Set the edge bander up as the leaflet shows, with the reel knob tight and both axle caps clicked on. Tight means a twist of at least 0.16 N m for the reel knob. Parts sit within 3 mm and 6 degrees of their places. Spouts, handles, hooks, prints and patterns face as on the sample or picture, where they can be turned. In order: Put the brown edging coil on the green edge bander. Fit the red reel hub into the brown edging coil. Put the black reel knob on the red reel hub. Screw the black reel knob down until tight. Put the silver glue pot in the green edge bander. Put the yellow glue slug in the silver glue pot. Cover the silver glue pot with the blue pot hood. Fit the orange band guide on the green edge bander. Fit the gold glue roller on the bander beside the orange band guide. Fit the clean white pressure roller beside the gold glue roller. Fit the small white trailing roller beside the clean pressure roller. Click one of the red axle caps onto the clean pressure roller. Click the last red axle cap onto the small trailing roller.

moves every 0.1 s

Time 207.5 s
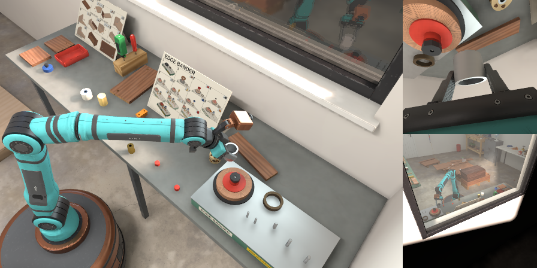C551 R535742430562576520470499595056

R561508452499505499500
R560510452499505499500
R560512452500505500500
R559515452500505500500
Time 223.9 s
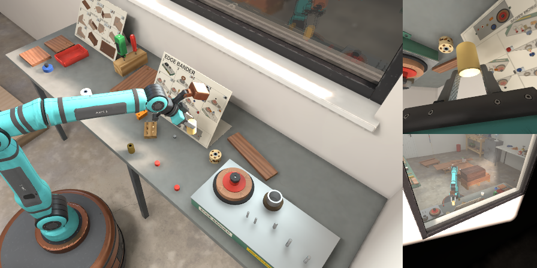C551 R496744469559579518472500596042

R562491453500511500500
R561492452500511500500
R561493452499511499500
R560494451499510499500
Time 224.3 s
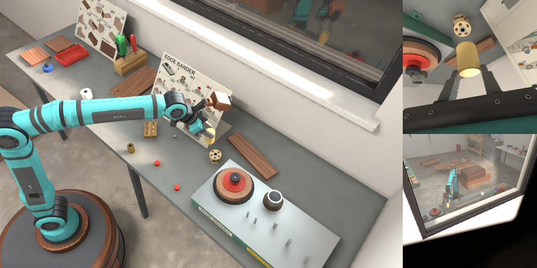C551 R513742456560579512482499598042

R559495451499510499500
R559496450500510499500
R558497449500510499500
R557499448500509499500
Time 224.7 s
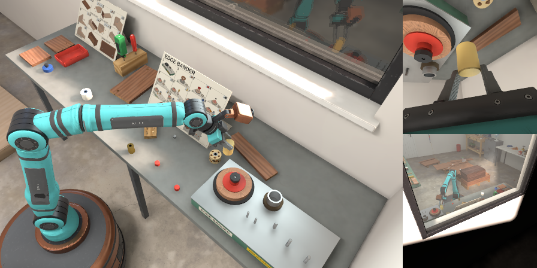C551 R534741439561579504494499600042

R556500447499509499500
R555501446499508499500
R554502445499508499500
R552503445500508499500
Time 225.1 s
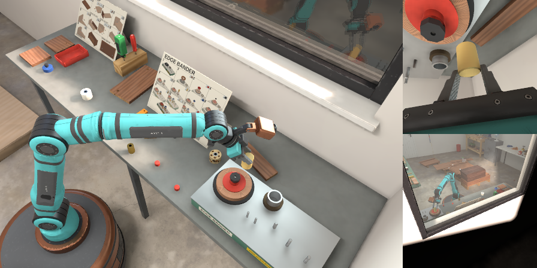C551 R552742422562579499502500600042

R550504445500508500500
R548505446500508500500
R543506450500507500500
R537507455500506499500
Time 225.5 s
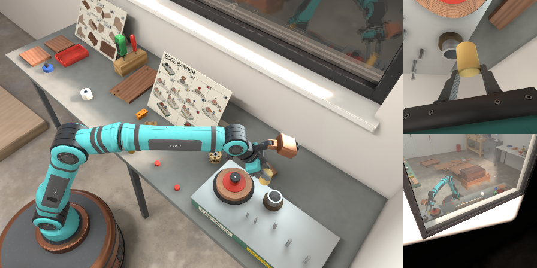C551 R567744405561579494511500599042

R528507465
R520506473499503499500
R511504484
hold
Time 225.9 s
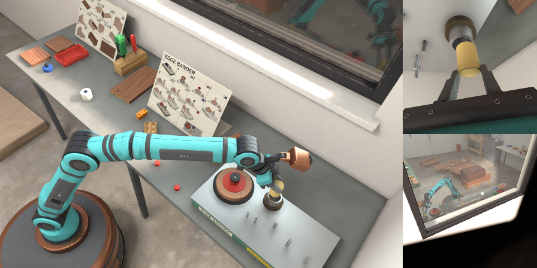C551 R575747396561579491514500599042

hold
hold
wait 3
R498497500
hold
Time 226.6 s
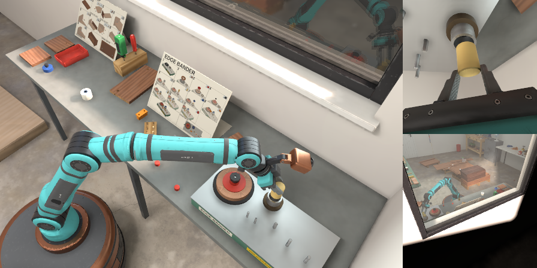C551 R575747395561579491515500599042

hold
R497498500
R497500498
R497502498501500500500
R497504498
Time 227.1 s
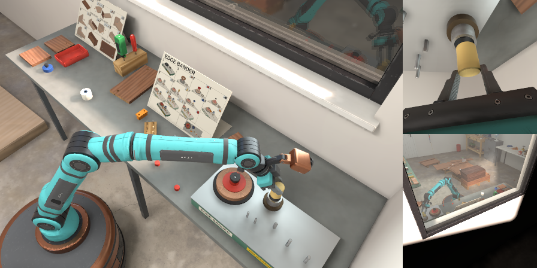C551 R575748395561579491515500599042

R498505499
R498506499
R498506500
R498506500
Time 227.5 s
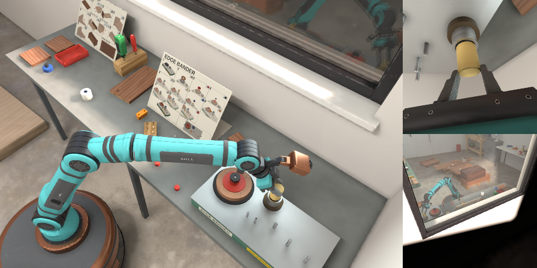C551 R575750394561579491515500599042

R498506500
R499505500
R499505500
R499505500
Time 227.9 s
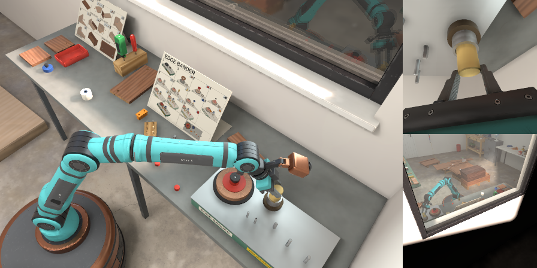C551 R575752395561579491515500599042

R498506500
R498506500
R498506500
R499506500
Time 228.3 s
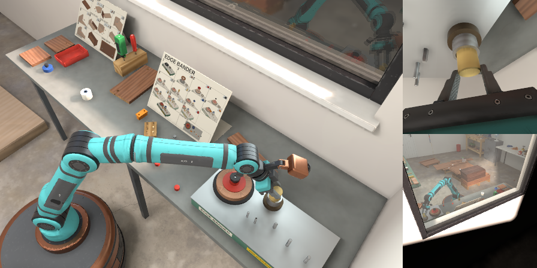C551 R575755395561579491515500599042

R499506500
R499506499
R499506499
R498505499
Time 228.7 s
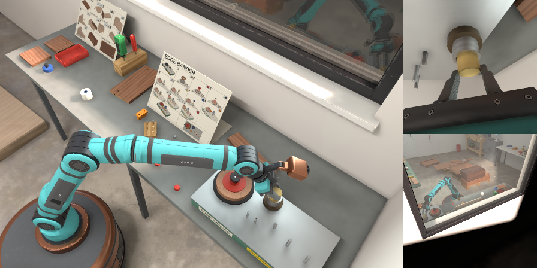C551 R575757394561579491515500599042

R498506500
R498506500
R499506500
R499505500
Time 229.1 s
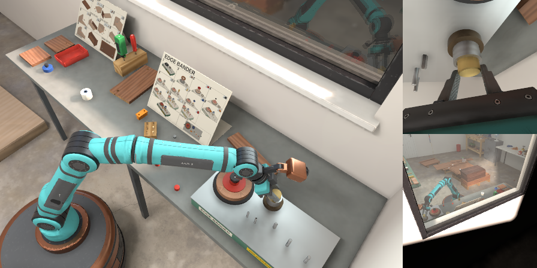C551 R575760394561579491515500599042

R499505500
R498505500
R498504500
hold
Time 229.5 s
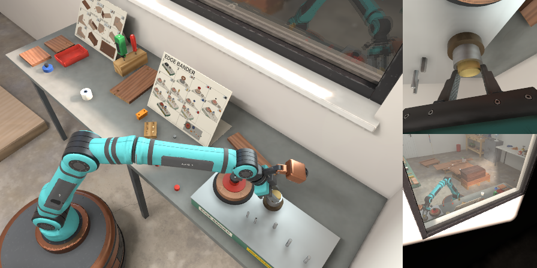C551 R575762394561579491515500599042

R499502500
hold
R499498500500500500500
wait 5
R499498499500500500514
hold
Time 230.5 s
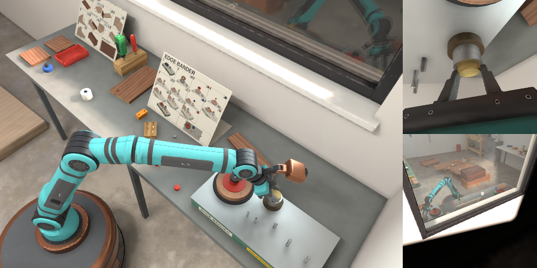C551 R575762395561579491515500599047

hold
hold
R498498500
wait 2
R494488502
R487479504
